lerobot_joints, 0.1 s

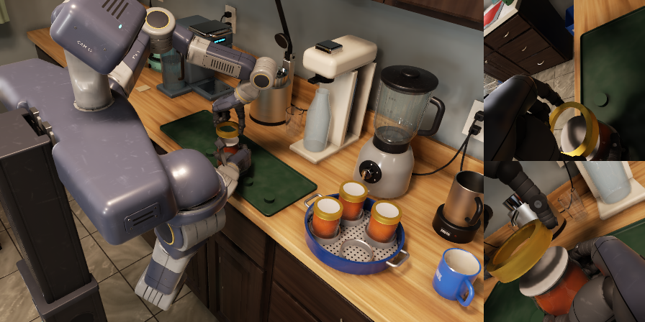R joints -92 22 63 89 8 -26 50, 482 192 70, 21 93 -31, 98 -22 0, 63, tips 15 8 124, 21 86 125, 4 87 125, -13 88 122, -27 83 109. L joints 18 111 -113 75 106 -111 163, 484 192 157, 0 0 -100, 41 -91 0, 46, tips 15 -5 125, 15 -88 126, 6 -45 63, -10 -42 56, -22 -42 51. Torso joints 630. Base. Camera -192 -668 841, 52 61 -60, 77 -64 2
{"right_j1.pos": -91.6, "right_j2.pos": 22.1, "right_j3.pos": 63.4, "right_j4.pos": 89.4, "right_j5.pos": 8.0, "right_j6.pos": -26.2, "right_j7.pos": 50.4, "right_grip.pos": 66, "right_thumb_x.pos": 14.7, "right_thumb_y.pos": 7.7, "right_thumb_z.pos": 124.3, "right_index_x.pos": 21.3, "right_index_y.pos": 85.6, "right_index_z.pos": 125.4, "right_middle_x.pos": 3.9, "right_middle_y.pos": 86.9, "right_middle_z.pos": 125.5, "right_ring_x.pos": -13.0, "right_ring_y.pos": 88.0, "right_ring_z.pos": 121.6, "right_little_x.pos": -26.9, "right_little_y.pos": 83.2, "right_little_z.pos": 109.3, "left_j1.pos": 17.8, "left_j2.pos": 111.0, "left_j3.pos": -112.5, "left_j4.pos": 74.6, "left_j5.pos": 106.5, "left_j6.pos": -110.8, "left_j7.pos": 163.0, "left_grip.pos": 48, "left_thumb_x.pos": 14.8, "left_thumb_y.pos": -5.3, "left_thumb_z.pos": 124.7, "left_index_x.pos": 15.1, "left_index_y.pos": -87.8, "left_index_z.pos": 125.7, "left_middle_x.pos": 6.1, "left_middle_y.pos": -45.4, "left_middle_z.pos": 62.5, "left_ring_x.pos": -10.1, "left_ring_y.pos": -42.2, "left_ring_z.pos": 55.9, "left_little_x.pos": -22.0, "left_little_y.pos": -42.3, "left_little_z.pos": 51.0, "t1.pos": 630.1, "forward.pos": 0.0, "left.pos": 0.0, "turn_left.pos": 0.0}

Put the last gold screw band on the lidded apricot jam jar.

{"right_j1.pos": -91.6, "right_j2.pos": 21.7, "right_j3.pos": 63.3, "right_j4.pos": 89.2, "right_j5.pos": 8.3, "right_j6.pos": -25.8, "right_j7.pos": 50.4, "right_grip.pos": 51, "right_thumb_x.pos": 16.9, "right_thumb_y.pos": 40.1, "right_thumb_z.pos": 119.4, "right_index_x.pos": 20.9, "right_index_y.pos": 68.5, "right_index_z.pos": 124.4, "right_middle_x.pos": 4.5, "right_middle_y.pos": 75.5, "right_middle_z.pos": 124.2, "right_ring_x.pos": -12.7, "right_ring_y.pos": 82.2, "right_ring_z.pos": 121.5, "right_little_x.pos": -26.5, "right_little_y.pos": 82.8, "right_little_z.pos": 109.3, "left_j1.pos": 17.3, "left_j2.pos": 110.7, "left_j3.pos": -112.3, "left_j4.pos": 74.4, "left_j5.pos": 106.5, "left_j6.pos": -110.9, "left_j7.pos": 163.3, "left_grip.pos": 32, "left_thumb_x.pos": 15.4, "left_thumb_y.pos": -24.9, "left_thumb_z.pos": 123.6, "left_index_x.pos": 16.3, "left_index_y.pos": -69.3, "left_index_z.pos": 124.6, "left_middle_x.pos": 6.1, "left_middle_y.pos": -44.6, "left_middle_z.pos": 63.0, "left_ring_x.pos": -10.5, "left_ring_y.pos": -41.8, "left_ring_z.pos": 56.6, "left_little_x.pos": -21.3, "left_little_y.pos": -41.5, "left_little_z.pos": 51.6, "t1.pos": 630.3, "forward.pos": 0.0, "left.pos": 0.1, "turn_left.pos": 0.0}
